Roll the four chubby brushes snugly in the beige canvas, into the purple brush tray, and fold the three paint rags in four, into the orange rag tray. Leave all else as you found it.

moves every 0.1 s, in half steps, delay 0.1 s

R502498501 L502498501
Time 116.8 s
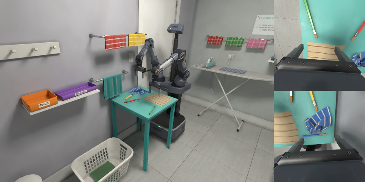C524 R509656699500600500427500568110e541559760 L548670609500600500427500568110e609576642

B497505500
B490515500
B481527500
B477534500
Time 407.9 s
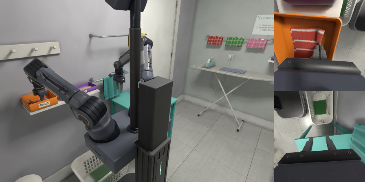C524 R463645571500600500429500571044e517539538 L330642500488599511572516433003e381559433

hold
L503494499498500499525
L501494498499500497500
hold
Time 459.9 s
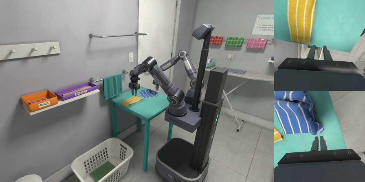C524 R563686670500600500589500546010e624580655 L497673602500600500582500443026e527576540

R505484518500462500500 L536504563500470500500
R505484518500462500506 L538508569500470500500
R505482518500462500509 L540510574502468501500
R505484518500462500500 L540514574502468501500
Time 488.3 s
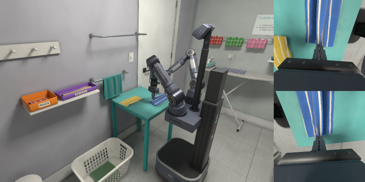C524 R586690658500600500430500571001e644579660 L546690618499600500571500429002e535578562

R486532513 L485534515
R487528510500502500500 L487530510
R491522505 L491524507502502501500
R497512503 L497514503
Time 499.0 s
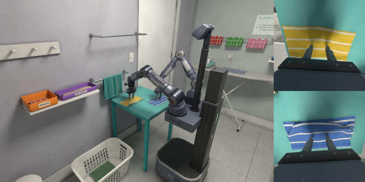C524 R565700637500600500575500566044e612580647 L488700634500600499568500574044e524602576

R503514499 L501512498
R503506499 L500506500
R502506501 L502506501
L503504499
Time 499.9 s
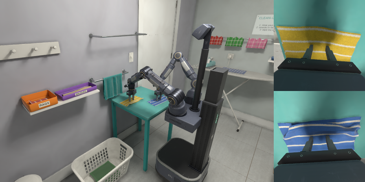C524 R565704637500600500575500566044e609582647 L488704634500600500568500574044e523604577

hold
hold
hold
R501504498500500500494 L501504498500500500494
hold
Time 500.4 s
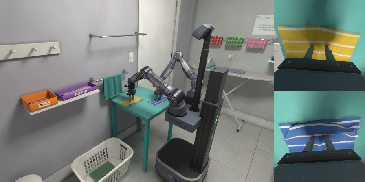C524 R565704637500600500575500566038e609582647 L488704634500600500568500574039e523604577

hold
hold
R502504501500500500495 L501504498500500500495
hold
hold
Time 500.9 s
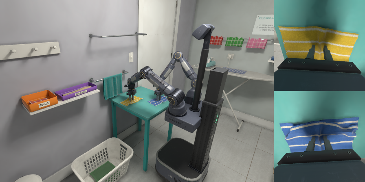C524 R565704637500600500575500566028e609582647 L488704634500600500568500574029e523604577

hold
R503504499500500500495 L503504497498500499495
hold
hold
hold
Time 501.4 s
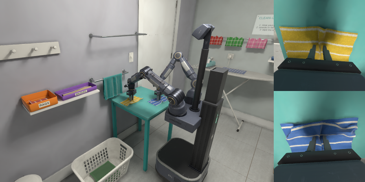C524 R565704637500600500575500566024e609582647 L488704634500600500568500574024e523604577

R503504499500500500494 L502504496500500500494
hold
hold
hold
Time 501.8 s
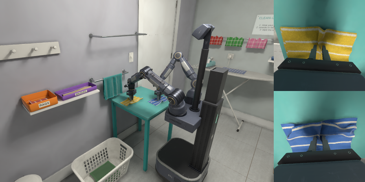C524 R565704637500600500575500566018e609582647 L488704634500600500568500574018e523604577

R503504499500500500495 L503504499500500500495
hold
hold
hold
R503504499500500500495 L502504496500500500495
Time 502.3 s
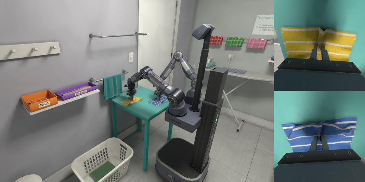C524 R565704637500600500575500566014e609582647 L488704634500600500568500574014e523604577

hold
R502504501500500500497 L502506496498500499497
hold
R503504499501500498497 L503504497500500500497
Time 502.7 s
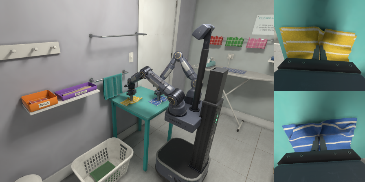C524 R565704637499600500575501566005e609582647 L488704634500600500568500574003e523604577

hold
hold
L502504496498500499504
hold
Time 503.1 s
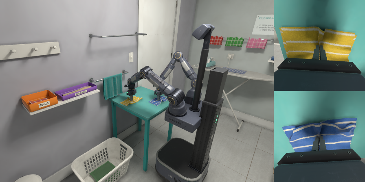C524 R565704637500600500575500566002e609582647 L488704634500600500568500574002e523604577

R503504499500500500504
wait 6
R503498499 L501504498500500500510
R503490499 L501504498500500500519
R503484499
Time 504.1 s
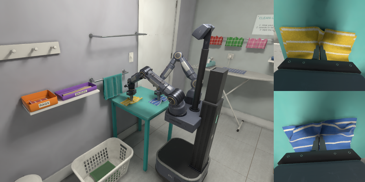C524 R565704637500600500575500566002e610581647 L488704634500600500568500574002e523604577

R501478498 L503504497500500500523
R501470498
R501458498e528484506 L503504497498500499510
R501454498e531484504
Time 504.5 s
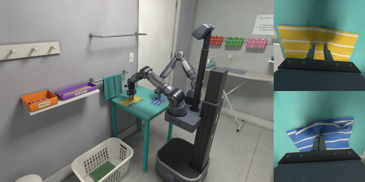C524 R565698637500600500575500566002e614578646 L488704634500600500568500574037e523604577

R500454500e529482499 L502504496500500500504
R501456498 L502500496
R503456499 L503494497500500500503
R500454500 L503488497
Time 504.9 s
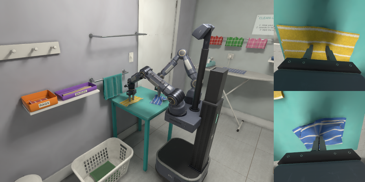C524 R565689637500600500575500566002e620574645 L488704634500600500568500574046e523603577

R500454500 L503484497500500500506
R503454499 L503488497
R503456499 L503494497500500500506
R501454498 L503498497
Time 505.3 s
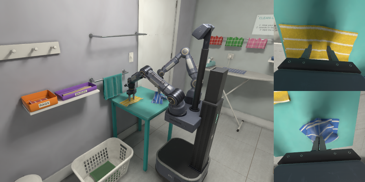C524 R565679637500600500575500566002e626570643 L489702633500600500568500574058e523602576

R501454498 L503500497
R501454498 L503508499
R501458498 L503514499
R501474498 L501512498
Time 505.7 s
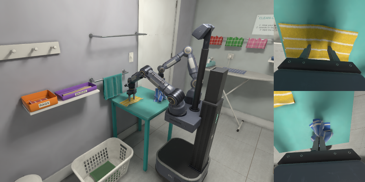C524 R565670637500600500575500566002e630568642 L489703633500600500568500574058e523602576

L501508498
L501506498
L501508498
R502500501
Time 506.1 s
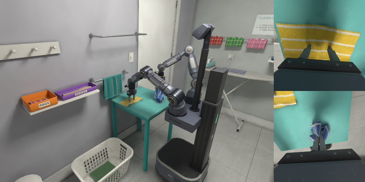C524 R565667637500600500575500566002e631567641 L489704633500600500568500574058e523603577

hold
hold
hold
hold
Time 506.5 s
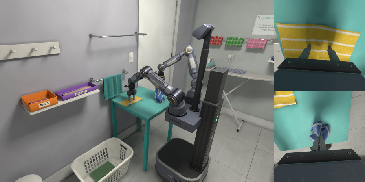C524 R565667637500600500575500566002e631567641 L489704633500600500568500574058e523603577

hold
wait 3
L501496498
L501482498
L501470498e498488488
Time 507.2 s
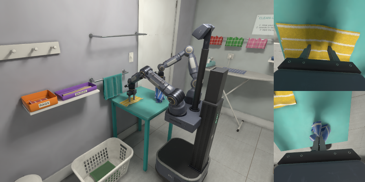C524 R565667637500600500575500566002e631567641 L489703633500600500568500574058e523602576

L503464497500504500500
L508458492500516500500
L513452490500528500497
L519450486500536500500
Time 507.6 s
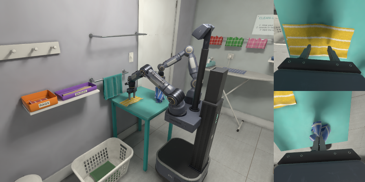C524 R565667637500600500575500566002e631567641 L490695632500600500575500566058e524597572

L522454483500538500500
L524456480500538500500
L527458477500538500496
L532462477500536500500
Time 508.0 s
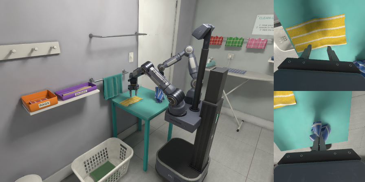C524 R565667637500600500575500566002e631567641 L495685628500600500591500542051e526589566

L534464477500536500500
L534468476498536499500
L538470473498538499496
L539474471500538500500
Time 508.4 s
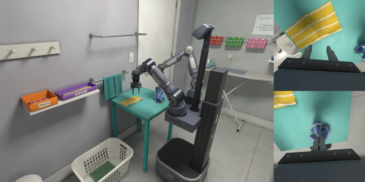C524 R565667637500600500575500566002e631567641 L501679624500600500598500520047e527584561

L540476472500536500500
L540478472500536500500
L540480472500536500497
L540482472500536500500
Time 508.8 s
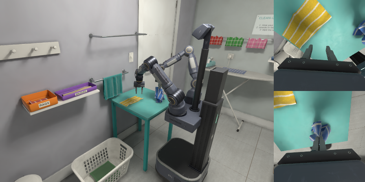C524 R565667637500600500575500566002e631567641 L511674617499600500599501489044e531576552

L543484471500536500500
L545486471498538499500
L545488471498538499496
L543490471500536500500
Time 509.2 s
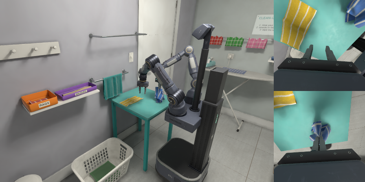C524 R565667637500600500575500566002e631567641 L520671611500600499592500462040e534572545

L540490472501534498500
L528494481500522500500
L512498492500508500500
hold
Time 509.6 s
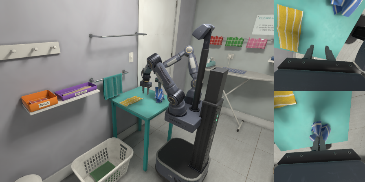C524 R565667637500600500575500566002e631567641 L525670607499600500585501447040e535570541

hold
hold
R499494502499486506500 L506496502508500492500
R499490506499474513500 L510494507516502487500
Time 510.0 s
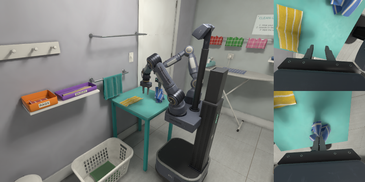C524 R565667637500600500575500567002e631567641 L525670607500600500585500447040e535570541

R499486508498468514500 L511494509522504485500
R499482508500468515500 L513492510522504485500
R500482511501468513500 L515492511520502485500
R500480511499470513500 L517490512520502485503
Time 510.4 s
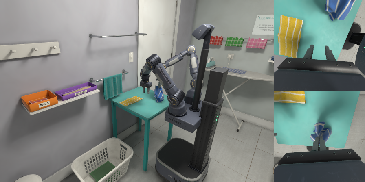C524 R564664639488599498554508584002e639566642 L528669610513598516584498445040e533570534

R499478513498468514500 L517490512522504485500
R498476514498468514500 L517488512522504485500
R501476513498468514500 L517488512522504485500
R500474515500468515500 L519488512522502485500
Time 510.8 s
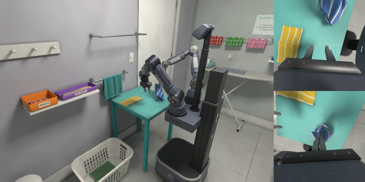C524 R564660642480598494535513593002e644566643 L531667612523593529582498443043e532571530

R500474515500470515500 L519488512520502485500
R500474515498470514500 L519486512520504485500
R500474515499468513500 L519486512522504485500
R501474513501468513500 L519486511522504485500
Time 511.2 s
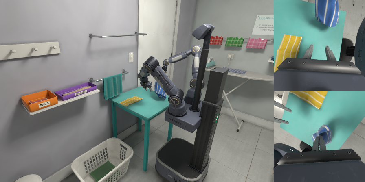C524 R564655645472595487512516598002e650566644 L535664615534585542580497441043e529574525

R501472513500468515500 L519486511520502485500
R503472514498468514500 L519486512520502485500
R503474514498468514500 L519486512520504485500
R501474513498468514500 L518486510522504485500
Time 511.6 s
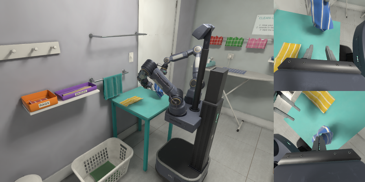C524 R564648649465591479483516597002e656567645 L539661618545571554578497438043e523579520

R502476512499470513500 L518486510522504485500
R502474512501468513500e511514520 L518486510522504485500
R502476512500468515500 L516486509520502485500
R502478510498468514500 L514486508520502485503
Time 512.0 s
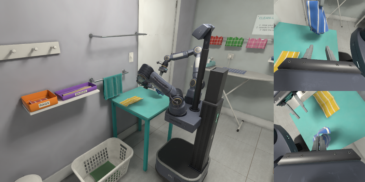C524 R564643652462588470460514591002e658570649 L542658620553557562577498436043e517587515

R503482508498468514500 L514488508522504485500
R501482507498468514500 L513488506522504485500
R502484505498470514500 L511488505520502485500
R503486503499472513500 L509488504519502486500
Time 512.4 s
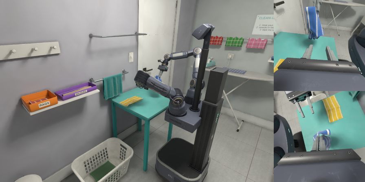C524 R564640654461584461441510580002e659572652 L544656622560543568575499434046e512595512

R503492503501482509500 L506492502513502490500
hold
L503498499
hold
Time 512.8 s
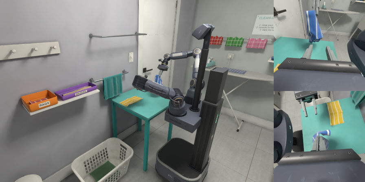C524 R564639654461582457432507573002e659574654 L545655622563534570575500433046e508602510

hold
hold
hold
hold
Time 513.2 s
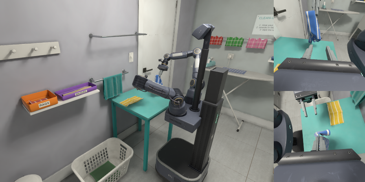C524 R564639654461582457433507574002e659574654 L545655622563534570575500433046e508602510

hold
hold
hold
hold
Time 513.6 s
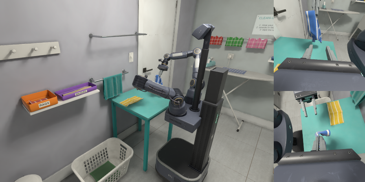C524 R564639654461582457433507574002e659574654 L545655622563534570575500433046e508602510

hold
hold
hold
hold
